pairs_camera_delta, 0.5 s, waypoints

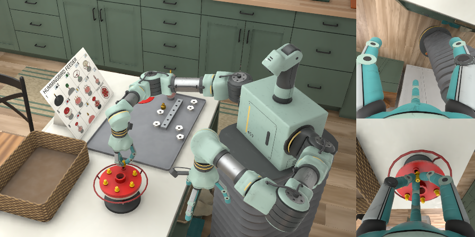R -223 172 1697, -1 78 63, 66 48 -58, 7, tips 0 -8 146, 14 10 145, -8 6 146. L 74 255 1341, -1 78 63, -47 -56 68, 142, tips 0 82 147, 71 -41 147, -71 -41 147. Base. Camera 1362, 1 -78 -63

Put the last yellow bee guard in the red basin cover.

R: position x=-3 y=+11 z=+11 rotation rx=-2.2 ry=-1.5 rz=+1.7 grip=-7 thumb thumb_x=-1 thumb_y=+5 thumb_z=-2 index index_x=-5 index_y=-3 index_z=-3 middle middle_x=+6 middle_y=-4 middle_z=-3 | L: position x=+0 y=+0 z=+0 rotation rx=+0.0 ry=+0.0 rz=+0.1 | base forward=+0 left=+0 turn_left=+0.0
